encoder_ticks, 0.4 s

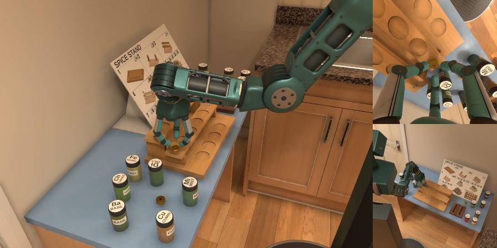R joints 5 24 76 -41 -98 -97, 506 -111 110, 0 0 -100, 9 100 0, 30, tips 0 -23 152, 20 11 152, -20 11 152. Torso joints 829. Base. Camera 446 626 680, 3 -82 -57, -100 -2 -3
2108,2323,2918,1585,930,945,30,0,-23,152,20,11,152,-20,11,152,829,0,0,2048

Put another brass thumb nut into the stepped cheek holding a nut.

2085,2311,2936,1589,957,904,34,0,-25,152,22,12,152,-22,12,152,829,0,0,2048
